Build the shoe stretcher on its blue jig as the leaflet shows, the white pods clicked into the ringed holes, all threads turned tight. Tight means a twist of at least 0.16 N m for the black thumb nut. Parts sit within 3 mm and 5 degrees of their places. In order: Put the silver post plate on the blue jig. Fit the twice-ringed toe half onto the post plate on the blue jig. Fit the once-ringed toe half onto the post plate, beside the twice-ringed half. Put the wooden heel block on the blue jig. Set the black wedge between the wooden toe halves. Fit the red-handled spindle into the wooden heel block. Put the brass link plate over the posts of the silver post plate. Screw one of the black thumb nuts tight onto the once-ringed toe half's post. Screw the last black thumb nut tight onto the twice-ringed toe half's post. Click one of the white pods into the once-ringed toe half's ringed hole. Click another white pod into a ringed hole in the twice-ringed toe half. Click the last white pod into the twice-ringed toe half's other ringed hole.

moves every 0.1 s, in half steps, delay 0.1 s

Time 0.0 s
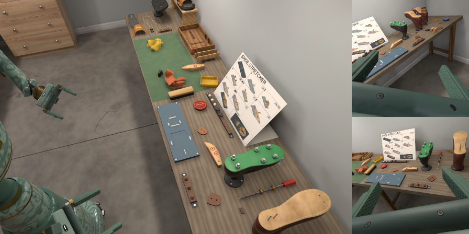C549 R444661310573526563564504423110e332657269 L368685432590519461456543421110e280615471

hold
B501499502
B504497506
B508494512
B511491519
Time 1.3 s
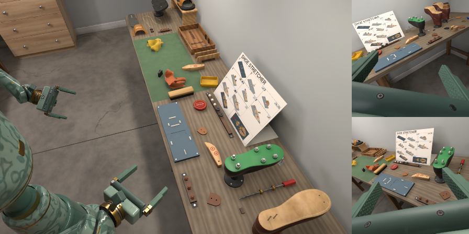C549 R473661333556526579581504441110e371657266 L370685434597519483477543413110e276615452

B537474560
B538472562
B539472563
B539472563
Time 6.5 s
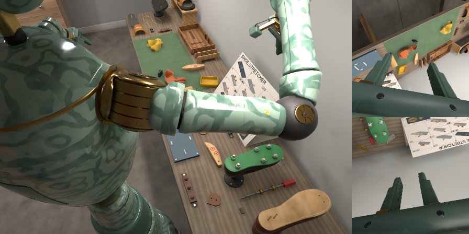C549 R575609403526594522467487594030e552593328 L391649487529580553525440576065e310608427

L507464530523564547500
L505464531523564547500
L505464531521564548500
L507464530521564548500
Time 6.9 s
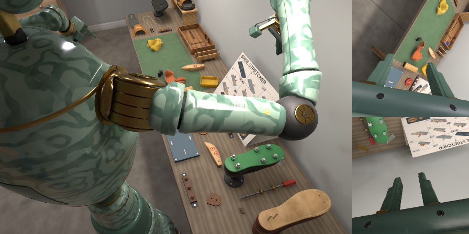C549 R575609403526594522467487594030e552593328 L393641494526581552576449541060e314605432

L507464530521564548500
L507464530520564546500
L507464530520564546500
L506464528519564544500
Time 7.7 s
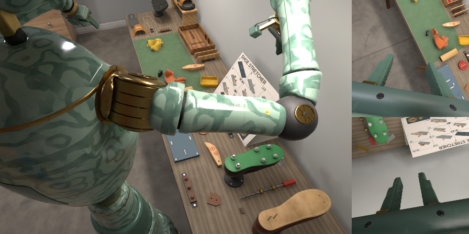C549 R575609403526594522467487594030e552593328 L396629504522582553593499463060e322600440

L499498498
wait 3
L500502500
R500504500 L498506501
R500514500e503502492 L499514498e501516502
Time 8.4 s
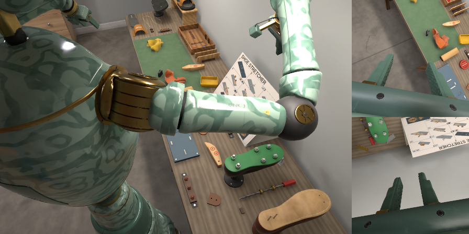C549 R575609403526594522467487594030e552593328 L396629504522582553593500463060e322600440

R497522499e503506489 L499520498e501524502
R499526498e503516492 L500526500e501528502
R500530500e502522495 L500532500e501532502
R500540500e502530495 L499542498e501540502
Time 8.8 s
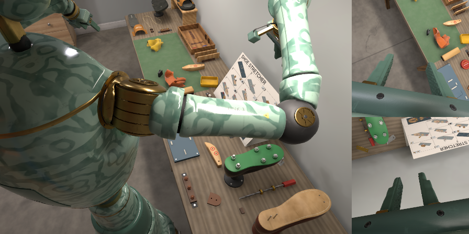C549 R575614403526594522467487594030e553594326 L396633504522582553593499463060e322605440

R500546500e501534493 L498546501e499542503
R500552500e501536493 L498550501e499544503
R499552498e501538493 L500550500e499546503
R499546498e500540496 L499546498e501544502
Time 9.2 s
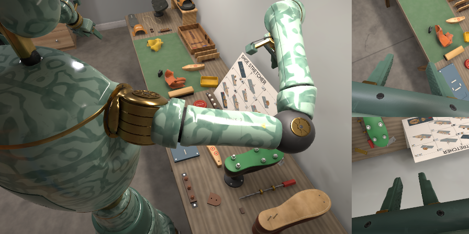C549 R575626403526594522467487594030e553604324 L395645505521582553593500463060e322617440

R500538500e502536499 L499538498e501538502
R500536500e502532499 L499536498498500501500e500536504
R499538498e501534497 L500542500e500540504
R500540500e502536499 L500540500e500540504
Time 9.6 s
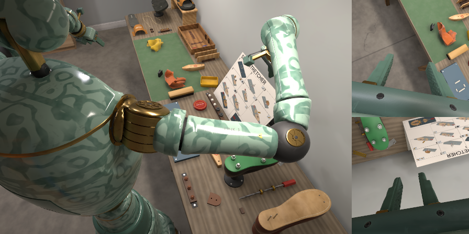C549 R575634403526594522467487594030e553610324 L395653504521582553593500463060e322623441

R500540500e502538499 L500538500e499540503
R499538498e502536499 L500538500e499538503
R499538498e502532499 L500538500e497538504
R500540500e502536499 L499542498e497540504
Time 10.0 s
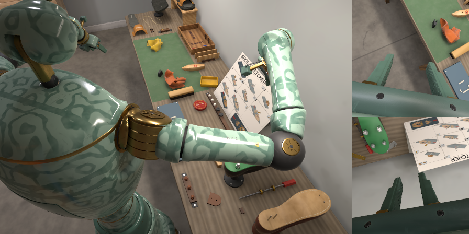C549 R575643403526594522467487594030e554618324 L395662505521582553593500463060e321632442

R500540500e503538501 L500540500e497542504
R500542500e502538499 L500542500e497542504
R500542500e502538499 L500542500e497542504
R499540498e502536499 L499540498e497540504
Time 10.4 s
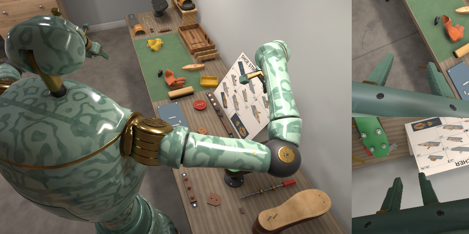C549 R575653403526594522467487594030e554628323 L396673505521582553593500463060e321643443

R499538498e502534499 L499538498e497538504
R500538500e503534501 L500538500e498538505
R500540500e503536501 L500540500e498542505
R500544500e502536499 L500544500e498544505
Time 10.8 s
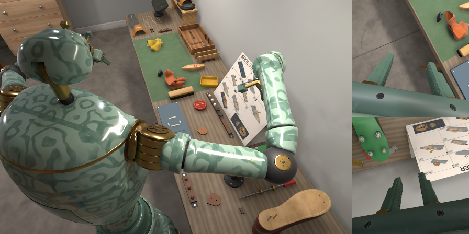C549 R575661403526594522467487594030e555634323 L395680505521582553593500463060e320649443

R500542500e502536499 L500542500e498542505
R499540498e502534499 L500540500e498540505
R499538498498500501500e502534499 L499538498e497538506
R499542498e502534499 L499542498e497540506
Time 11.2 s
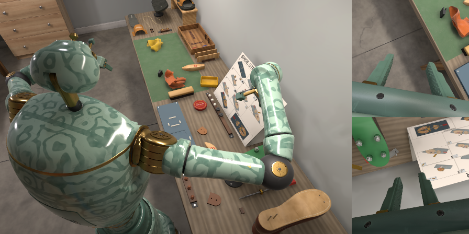C549 R575670403526594522467487594030e555642323 L396690505521582553593500463060e320659444

R500542500e501536497 L500544500e497544506
R500544500e501536497 L500544500e498544505
R500540500e501532497 L499540498e498540505
R499536498e500528496 L499536498e497536506
